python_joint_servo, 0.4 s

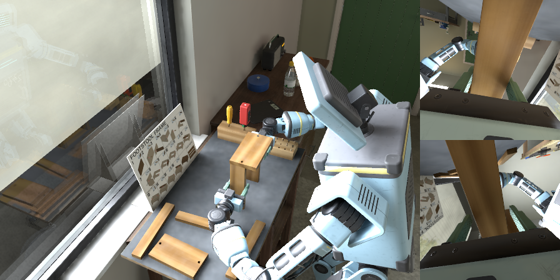R joints 52 48 -47 95 145 -57 89, 456 -123 1001, -1 100 -1, -100 -1 -1, 84. L joints 52 39 -52 94 141 -49 88, 454 51 970, 1 -100 1, 100 1 0, 64. Torso joints 472. Base. Camera 37 1062 2078, 37 -69 -62, -89 -45 -4
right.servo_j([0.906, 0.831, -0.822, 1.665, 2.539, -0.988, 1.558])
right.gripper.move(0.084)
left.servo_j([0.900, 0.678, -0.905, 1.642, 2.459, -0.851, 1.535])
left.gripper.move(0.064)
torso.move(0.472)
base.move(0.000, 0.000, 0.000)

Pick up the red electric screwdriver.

right.servo_j([1.004, 0.973, -0.718, 1.693, 2.439, -1.136, 1.616])
left.servo_j([0.898, 0.677, -0.906, 1.640, 2.459, -0.850, 1.534])
left.gripper.move(0.054)
